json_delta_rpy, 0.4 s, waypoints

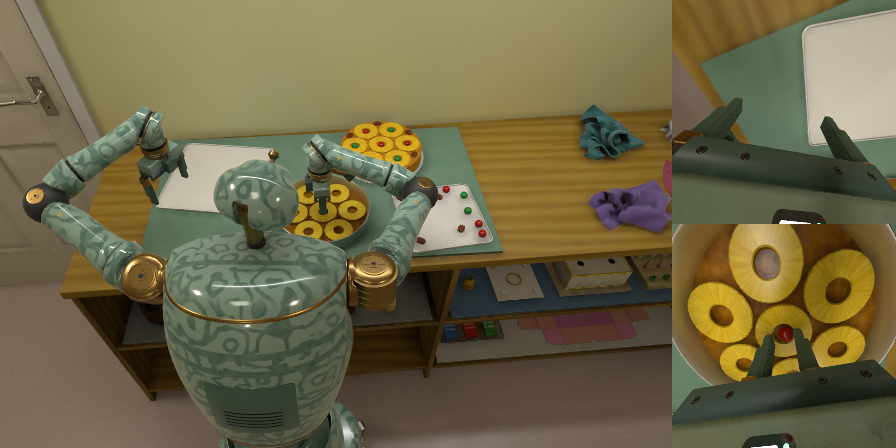R 524 -112 52, -1 -1 -100, -100 -9 1, 28. L 487 307 167, 0 1 -100, 89 -46 0, 110. Base. Camera -464 -189 1078, 67 3 -75, 2 -100 -2

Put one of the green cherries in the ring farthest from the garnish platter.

{"right": {"position": {"x": -2.1, "y": -68.1, "z": 30.5}, "grip": 0.33}, "left": {"position": {"x": -0.4, "y": -0.2, "z": 0.3}, "rotation": {"roll": 0.0, "pitch": -0.1, "yaw": 0.0}}, "base": {"forward": 0.1, "left": -0.1, "turn_left": 0.0}}
